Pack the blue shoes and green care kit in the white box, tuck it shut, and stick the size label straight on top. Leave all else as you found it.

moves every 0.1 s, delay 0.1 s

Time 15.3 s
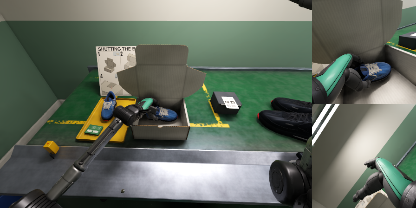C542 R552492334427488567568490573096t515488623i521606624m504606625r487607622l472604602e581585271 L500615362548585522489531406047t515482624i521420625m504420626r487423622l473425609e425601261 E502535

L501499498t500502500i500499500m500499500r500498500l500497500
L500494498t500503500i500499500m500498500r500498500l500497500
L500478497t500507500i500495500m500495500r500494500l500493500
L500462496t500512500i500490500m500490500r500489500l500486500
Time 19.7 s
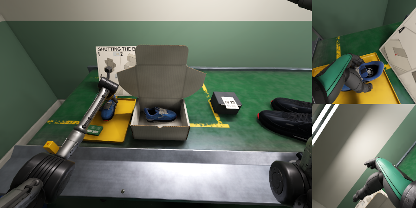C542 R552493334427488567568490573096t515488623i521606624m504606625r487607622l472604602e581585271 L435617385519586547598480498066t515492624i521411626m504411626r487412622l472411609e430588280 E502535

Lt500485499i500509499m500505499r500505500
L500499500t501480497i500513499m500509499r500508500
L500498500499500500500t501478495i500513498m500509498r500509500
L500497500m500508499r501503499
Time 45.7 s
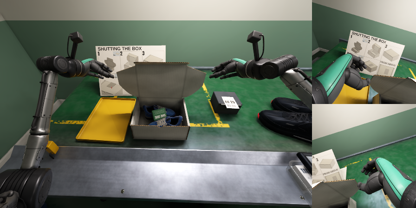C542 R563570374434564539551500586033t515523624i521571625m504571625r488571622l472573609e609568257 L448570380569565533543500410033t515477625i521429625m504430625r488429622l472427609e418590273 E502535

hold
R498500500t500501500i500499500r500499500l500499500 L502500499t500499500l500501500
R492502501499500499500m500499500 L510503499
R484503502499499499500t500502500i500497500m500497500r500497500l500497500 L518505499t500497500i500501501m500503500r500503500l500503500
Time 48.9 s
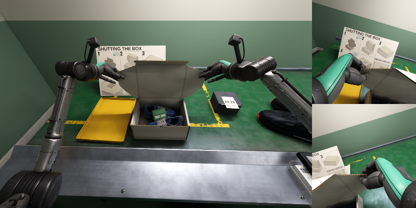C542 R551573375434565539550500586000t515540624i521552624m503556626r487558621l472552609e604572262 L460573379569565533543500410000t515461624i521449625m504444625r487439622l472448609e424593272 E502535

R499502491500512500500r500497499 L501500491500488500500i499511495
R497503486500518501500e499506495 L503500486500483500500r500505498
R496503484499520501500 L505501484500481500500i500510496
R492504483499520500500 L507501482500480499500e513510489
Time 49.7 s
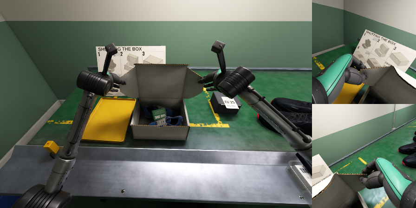C542 R547574364459564565584499554000t515541624i521553624m504557626r487558621l472551609e600578262 L464574367546564561580501440000t515459624i521448625m504444625r487441621l472449609e429600265 E502535

R469506487499513501500 L529502485500487500500t503481492i499513494m500507497r500502500e504494512
R467506491499510501500i499488495m500493497 L529503489500490500500e503491515
R467507494500508501500 L529504492500492499500e509492514
R474509492501506501500t500519492m501497498 L524506489501495499500t500481492i498514494m500503499e509499503
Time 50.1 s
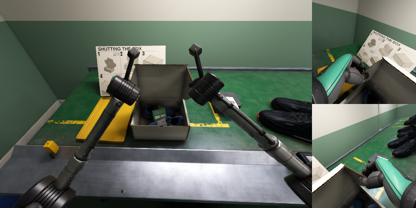C542 R535574358471564572593500537000t517540624i520554625m504552624r487555620l472551609e588582269 L474575361534564569590500456000t518460624i522446626m504448623r488444621l472449609e432598268 E502535

R485514484503503502500i500489496m501499499 L516511482503499498500t498481492i498513495m500501500r500501500e501508489
R493519479505500502500 L509516477504501497500e492513478
R496523478505499502500 L505520476505502497500
R497524480505498503500 L504523477505503497500t498484493i500517493m500505497r500501500
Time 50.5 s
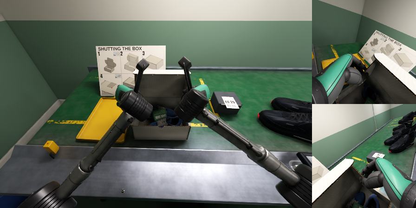C542 R530579351474558577595499532000t518540624i521555625m505552624r487555620l472551609e584586267 L478579353532558575592500461000t517458624i520442627m504446625r488444621l472449609e432600265 E502535

R496527482505498503500t497519492m500499500 L503526479505503497500
R497528484506499503500 L503527481505502497500
R497529485506499502500e511506479 L504528483505502497500
R497524489504498502500 L504523488504503498500
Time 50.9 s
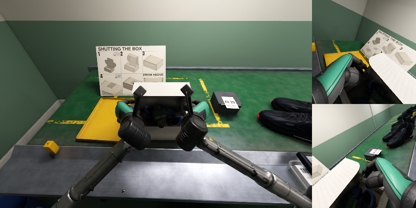C542 R530589343472550582595500532000t517540624i521556626m505552624r487555620l472551609e589591257 L478589345534549580592500461000t517459624i523441627m503446624r488445621l472449609e426605252 E502535

R498513495 L504512494
L503505498
hold
hold
R499500501t499510497i499493498m500499500 L502500500t499492497i498510497m501502499
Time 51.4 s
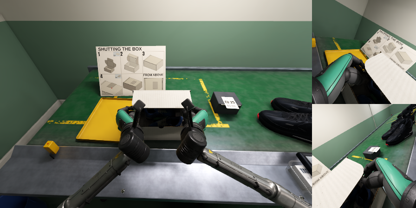C542 R530594341471547584595500533000t516540624i521556626m505553624r487555620l472551609e591592253 L478593343535546582592501460000t516459624i523441627m503446624r488445621l472449609e423606247 E502535

R500499501t501500500i500499500m500499500 L501499500t501500500i500500501m500501500
R501498501t500499500i500501500m500501500r500501500l500501500 L500498500t500501500i500499500m500499500r500499500l500499500
R502497499t500499500i500501500m500502500r500502500l500502500 L498498498t500501500i500499500m499498500r500498500l500498500
R504493488t499498500i500502500m500503500r500503500l500503500 L496493488t499502500i500498500m500497500r500497500l500497500e491498497
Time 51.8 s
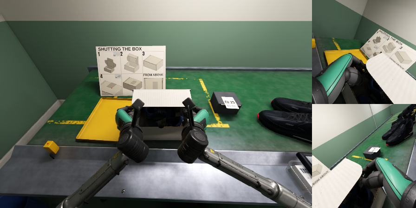C542 R530593341471547583594500533002t517538624i521557626m504553625r487556620l472551609e592592253 L478592343536547581591500459003t517460624i523439628m503446625r488445621l472449609e422606247 E502535

R506489477500499499500t499501500i500499500m500500499r500501500l500501500 L493488479t499499500i500502499m500501500r500501500l500501500
R512488479500498494500t500495500i500504499m500505500r500505500l500505500 L489482484499503504500t500504500i500496499m500496500r500495500l500495500
R518490489499497489500t499498500i500501499m500503500r500503501l501506500 L484479495498506509500t499503500i499501498m500498500r500497500l500495500
R523493498498496485500t499492500i500506499m500509501r500509501l500511500e524480496 L481476506497509512500t499509501i498495499m500492501r500491501l500486500
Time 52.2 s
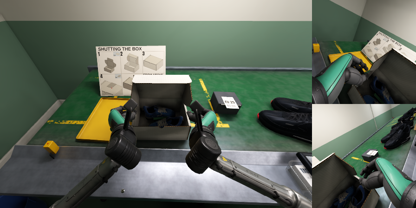C542 R534589333472549582593495536007t516536624i521560626m504557624r487560620l472555609e596590250 L474587337537549579590504456007t516462624i523437627m503443624r487442621l472446609e418605245 E502535

R525494503498495483500t499497500i500501500m500503501r500503501l500507500e526476495 L481475512497510514500t499504500i498502499m501497500r500497501l501493500
R527495504498495482500t499493500i500506500m500507501r500508501l500508500e526475493 L483473514497510515500t499508500i499496499m501493500r500493501l501492500
R528494503498495482500t500498500i500502500m500502500r500502500l500504500 L487471512497510515500t500503500i499500500m501498500r500498500l500497500
R530493503498495482500t500493500i500507500m500507500r500508500l500508500 L493470509497510515500t500508500i500494500m500493500r500493500l500492500e487482525
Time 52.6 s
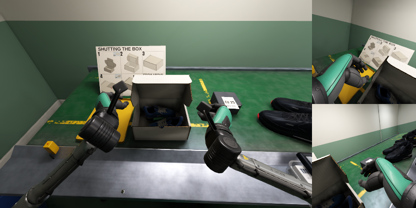C542 R546587334479558579586473543018t515530624i521564625m504563625r487567622l473565609e607581247 L467576341536560571580519443018t515470624i521436625m504437625r487435622l473435609e409599251 E502535

R532493504498494483500t500492500i500507500m500508500r500507500l500508500 L499469507497511515500t500503500i500498500m500497500r500497500l500496500e492481527
R535493505498494483500r500505500l500507500 L505468505497511515500t500508500i500493500m500492500r500493500l500492500e499482530
R537494505498495482500r500501500 L510467504497510514500t500502500i500498500m500498500r500498500l500498500e505482533
R537495506498495482500 L513467504498510514500t500507500i500493500m500493500r500494500l500493500e509481535
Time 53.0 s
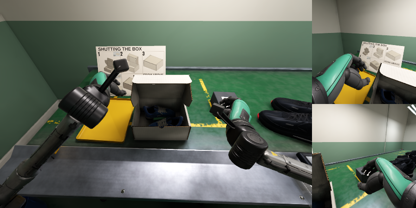C542 R560584335489565575573454551034t515522624i521571625m504572625r487574622l472574609e618567241 L467563343532571563564533430031t515476624i521430625m504430625r487429622l472428609e406591263 E502535

R535497507498495482500 L515469505498510515500t500502500i500498500m500498500r500498500l500498500e511479534
R532501507498495482500 L519474506497510515500t500507500i500493500m500493500r500493500l500493500e514478532
R530503508498495482500 L523477508497511514500t500502500i500498500m500498500r500498500l500498500e516477530
R529508511498494483500 L527484510497511514500t500507500i500493500m500493500r500493500l500493500
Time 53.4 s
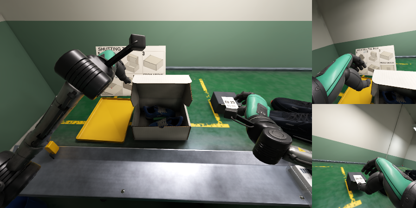C542 R575584338501569572554439558035t515522624i521572625m504572625r487573622l472574609e624553233 L474551345525579556544542421041t515481624i521425625m504425625r487424622l472422610e411582277 E502535

R528512514498494483500 L530489513497510514500t500502500i500498500m500498500r500498500l500498500
R527518518499495484500 L535493516497510514500t500507500i500493500m500493500r500493500l500493500
R526524522499496485500 L538497517497511515500t500502500i500498500m500499500r500498500l500499500
R525530526499496486500 L538500516498511514500t500507500i500493500m500494500r500493500l500494500
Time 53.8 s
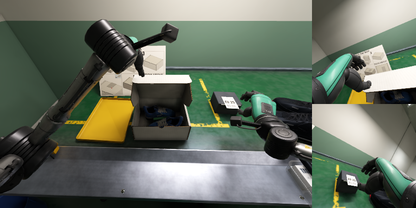C542 R588590345513569571532430563035t515522624i521572625m504572625r487573622l472574609e625549230 L488547350514586548521545413052t515486624i521419625m504419625r487418622l472416610e421573288 E502535

R523530527499496487500 L536502514498510513500t500511500i500490500m500490500r500490500l500492498
R514520517499498492500 L531506509498509512500t500513500i500488500m500487500r500488500l500490497
L524509504499507510500m500491500r500492500l500493497e512491506
L513506500499504505500
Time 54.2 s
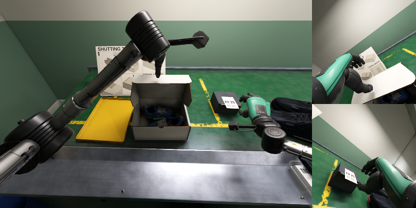C542 R596600353520568570519427566035t515522624i521572625m504572625r487573622l472574609e623556234 L502549355503590544500544410075t515498624i521408626m504408625r487407622l472407608e431567294 E502535

R498499499 L504502499500502501500
Ll500499500
hold
L500501501r500501500
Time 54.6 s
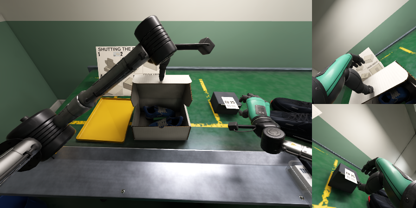C542 R596600353520568570519427566035t515522624i521572625m504572625r487573622l472574609e623556234 L504550355502590544496544410080t515501624i521406626m504406625r487405622l472404607e432566295 E502535

L501509503499499500500l501501501
L501518504498498500500t500497500i500502500m500502500r500502500l501502501
L501524501498498500500t501495500r500502500
L501525497498499500500t501488501i499505500m500503500r500506500l500505502
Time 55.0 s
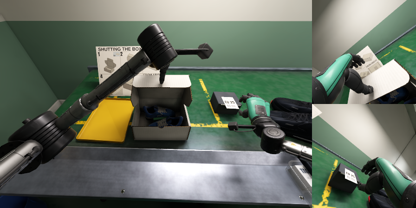C542 R596600353520568570519427566035t515522624i521572625m504572625r487573622l472574609e623556234 L504555356501591542498542409078t514500624i521407626m504407625r487407622l473406607e433567295 E502535

L501524494t501479500i499511501m500506500
L500524492t502478499i500512500m500508500r500506500l500506501
L500524489501500500500t502477496i500514499m500510499r500504500
L500523487502500500500t502483496i500512498m500511499r500505500l500505500e490511492
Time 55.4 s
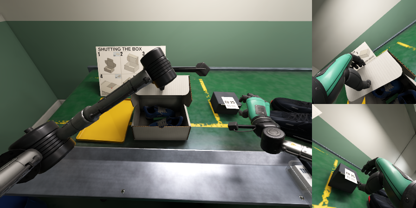C542 R596600353520568570519427566035t515522624i521572625m504572625r487573622l472574609e623556234 L504565353501591541498541409049t515479624i521416626m504414625r487413622l473412609e431573292 E502535

L500524485503500500500t500513500i500504499m500504500r500505500
L500527483503500500500t500509502i500501500m500501500r500500499l500501500
L501529482502500501500t499518502i500507500m500507500r500507500l500503500
L501528483502500501500t500504501i500504500m500502500r500501500l500503501
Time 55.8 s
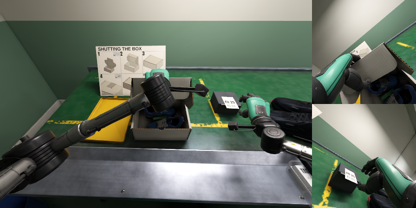C542 R596600353520568570519427566035t515522624i521572625m504572625r487573622l472574609e623556234 L504573347501587548498548413057t515484624i521412625m504412625r487412621l473411608e426578287 E502535

L501524488t500491499i500509500m500505500
Lt502476497i500514500m500508500l500507502
Lt502467492i499521499m500512499l501509503
hold
